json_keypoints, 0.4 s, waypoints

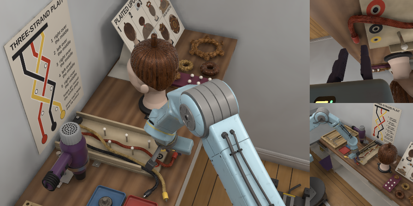R 468 -436 52, -1 -36 -93, 100 -1 -1, 28. Camera 213 360 1056, 26 -67 -69, -94 -35 -1
{"arm": {"points": [469.7, -393.0, 163.7, 444.3, -435.4, 51.8, 492.0, -436.1, 51.4]}}

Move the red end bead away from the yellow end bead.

{"arm": {"points": [469.6, -400.5, 129.7, 443.7, -442.6, 17.8, 491.4, -443.6, 17.3]}}
